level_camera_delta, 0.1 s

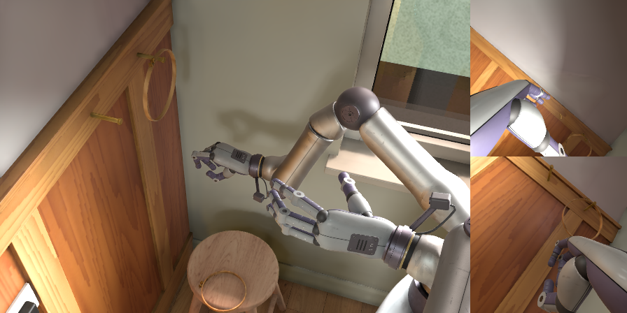R -93 1097 1002, -71 66 23, -64 -75 19, 7, tips 17 30 113, 25 71 114, 6 36 98, -11 30 88. L 123 652 563, -39 16 91, 92 17 36, 106, tips 17 12 136, 28 -115 137, 6 -116 138, -18 -116 134. Camera 1928, 0 72 69, 100 0 0

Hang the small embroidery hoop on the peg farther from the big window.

R517544480497499488499t500499500i500500500m500500500r500500500 L500500500
